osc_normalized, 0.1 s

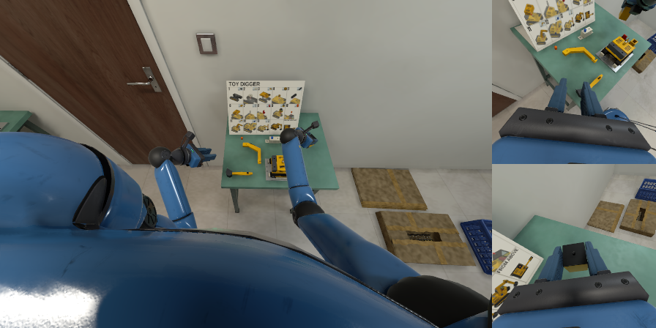R 696 -160 140, 61 -55 -57, -67 -74 0, 43. L 441 282 183, 63 -44 -64, -57 -82 0, 29. Base. Camera 94 18 805, 48 13 -87, 27 -96 0

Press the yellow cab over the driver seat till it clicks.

[-0.111, 0.069, 0.041, -0.004, -0.011, -0.180, 0.30, 0.000, 0.000, 0.000, 0.000, 0.000, 0.000, 0.38, 0.000, 0.000, 0.000]
